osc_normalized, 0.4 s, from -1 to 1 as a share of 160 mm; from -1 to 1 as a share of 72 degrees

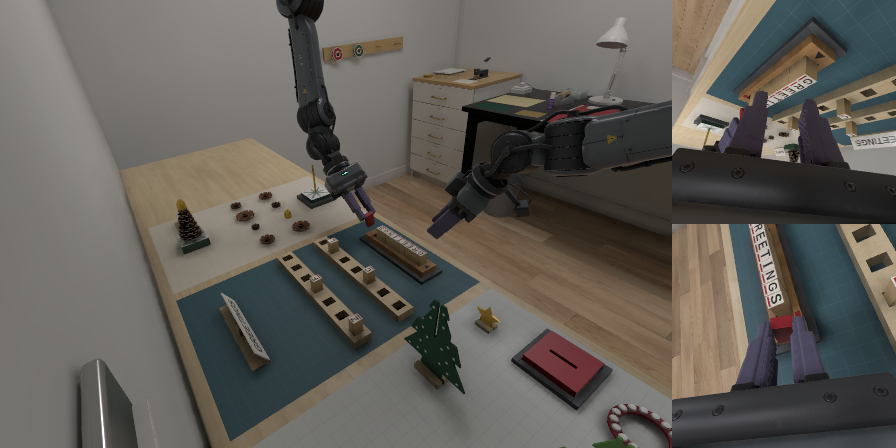R 247 -186 69, -6 75 -65, 97 -11 -22, 19. L 206 7 108, 28 -50 -82, 87 50 0, 33. Base. Camera 697 416 505, -44 -73 -52, -83 55 -7

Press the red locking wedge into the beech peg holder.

[-0.043, 0.127, -0.046, 0.075, -0.157, 0.067, 1.00, 0.000, 0.000, 0.000, 0.000, 0.000, 0.000, 0.30, 0.000, 0.000, 0.000]
